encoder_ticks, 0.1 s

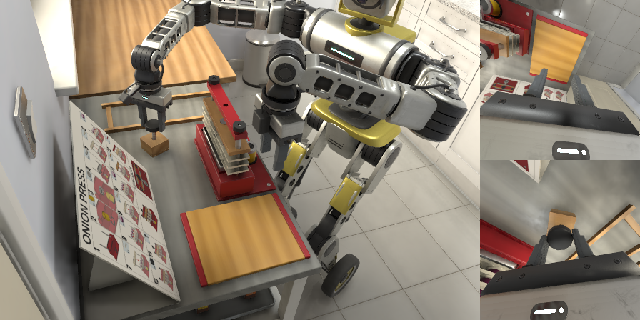R joints 93 49 -99 79 -87 84 3, 518 -311 93, 0 0 -100, 44 -90 0, 46. L joints 107 24 -87 72 -78 105 -150, 509 125 272, -1 0 -100, 34 94 0, 48. Torso joints 369. Base. Camera 990 495 801, -54 -51 -67, -73 68 6
3105,2608,926,2946,1060,3005,2087,46,3265,2323,1061,2872,1163,3237,345,48,369,0,0,2048

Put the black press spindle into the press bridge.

3139,2611,941,2951,1074,3049,2084,42,3265,2323,1061,2873,1163,3237,345,48,369,0,0,2048
